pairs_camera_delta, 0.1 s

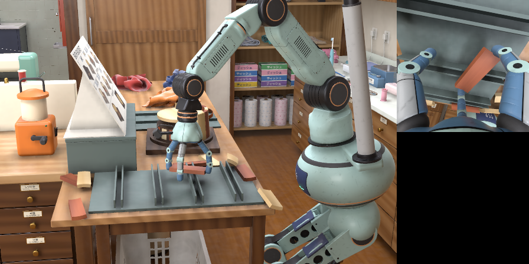R -37 113 1583, -3 98 20, 24 -19 95, 117, tips 0 -64 149, 61 30 148, -61 30 147. Base. Camera 633, 0 -95 -30

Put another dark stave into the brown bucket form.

position x=+0 y=-5 z=-2 grip=-15 thumb thumb_x=+0 thumb_y=+1 thumb_z=+0 index index_x=-13 index_y=-3 index_z=+2 middle middle_x=+14 middle_y=-3 middle_z=+1 | base forward=+0 left=+0 turn_left=+0.0
